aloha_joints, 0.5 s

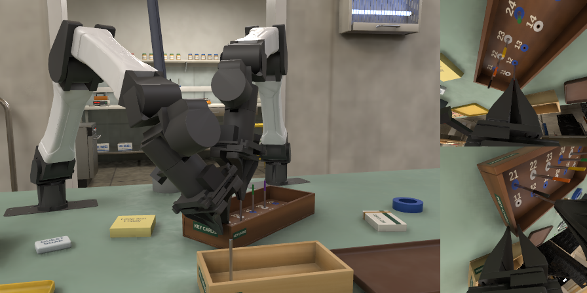R joints 22 37 81 41 56 9, 447 -32 43, 7 63 -77, -36 74 57, 15. L joints 39 29 77 58 88 -9, 392 33 77, 19 -20 -96, 75 66 0, 3. Camera 1027 -263 262, -92 37 -14, 37 93 -1
[0.678, 0.512, 1.344, 1.010, 1.528, -0.165, 0.04, 0.389, 0.643, 1.412, 0.712, 0.978, 0.160, 0.20]

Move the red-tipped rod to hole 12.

[0.678, 0.512, 1.371, 0.993, 1.529, -0.165, 0.00, 0.389, 0.643, 1.412, 0.712, 0.978, 0.160, 0.20]
